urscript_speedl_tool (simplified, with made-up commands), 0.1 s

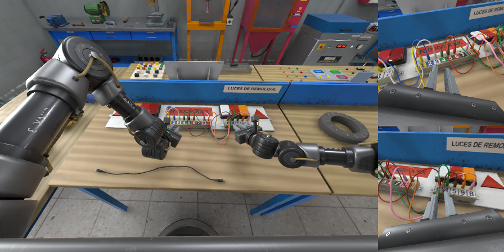R 249 525 458, -16 46 87, 94 -19 27, 17. L -69 513 439, 25 45 86, 88 27 -40, 17. Base. Head 0 49. Camera 621, 0 75 66, 100 0 0

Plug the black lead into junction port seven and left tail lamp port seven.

right: speedl(in_tool([-0.001, -0.026, -0.078, 0.21, -0.29, -0.32]), a=5)
right: rq_move(215)
left: speedl(in_tool([-0.038, -0.053, -0.118, -0.38, -0.19, 0.55]), a=5)
left: rq_move(215)
set_base([0.000, 0.000, 0.00])
set_head([0.00, 0.00])
